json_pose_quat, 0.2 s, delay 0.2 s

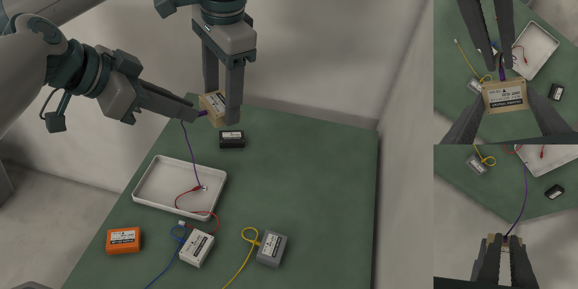R 547 332 343, 54 54 -65, -71 71 0, 14. L 594 378 333, 0 0 -100, -70 71 0, 70. Camera 756 -126 758, -23 67 -70, 95 32 0
{"right": {"position": [0.547, 0.332, 0.343], "rotation": [0.389, -0.347, 0.838, 0.160], "gripper": 0.014}, "left": {"position": [0.594, 0.378, 0.333], "rotation": [0.001, 0.379, -0.925, 0.001], "gripper": 0.070}}

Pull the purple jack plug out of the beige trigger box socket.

{"right": {"position": [0.558, 0.344, 0.331], "rotation": [0.391, -0.346, 0.838, 0.160]}, "left": {"gripper": 0.059}}
